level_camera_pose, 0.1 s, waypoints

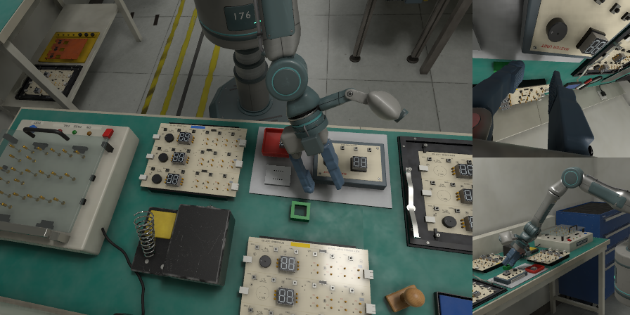R 131 600 242, 38 75 -55, 89 -45 0, 47. Camera 670, -12 88 46, 99 13 0
R533650311538575445589455500047

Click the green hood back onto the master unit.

R527651306516579441597476494053
